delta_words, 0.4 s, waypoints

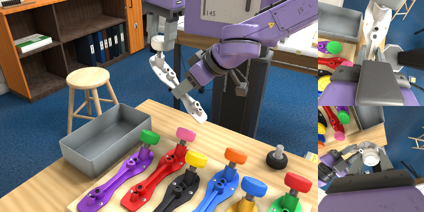R -2 242 677, -8 99 6, -69 -10 71, 47. L 50 359 638, -54 74 40, 59 0 80, 30. Camera 493, -2 54 84, 100 3 0

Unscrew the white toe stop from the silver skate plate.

R right 1 tipaway 5 ccw 59 tipright 4 close 4 L right 0 tipaway 0 close 30
